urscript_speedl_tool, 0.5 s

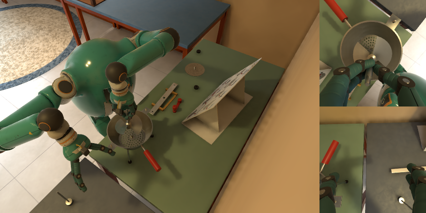R -234 718 301, 43 85 -29, -56 -1 -83, 126, tips 0 -75 146, 12 74 147, -12 74 147. L -158 723 537, -1 100 0, -99 -1 10, 0, tips 0 8 145, 12 -4 145, -12 -10 147. Base. Camera 967, -2 78 62, 100 2 0

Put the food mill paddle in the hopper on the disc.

speedl(in_tool([0.000, 0.000, 0.000, 0.00, 0.00, 0.00]), a=5) # right
rq_move(0) # right
set_thumb([0.000, 0.000, 0.000]) # right
set_index([0.000, 0.000, 0.000]) # right
set_middle([0.000, 0.000, 0.000]) # right
speedl(in_tool([0.001, 0.002, 0.078, 0.07, -0.05, 0.00]), a=5) # left
rq_move(255) # left
set_thumb([0.000, 0.000, 0.000]) # left
set_index([0.000, 0.000, 0.000]) # left
set_middle([0.000, 0.000, 0.000]) # left
set_base([0.000, 0.000, 0.000])
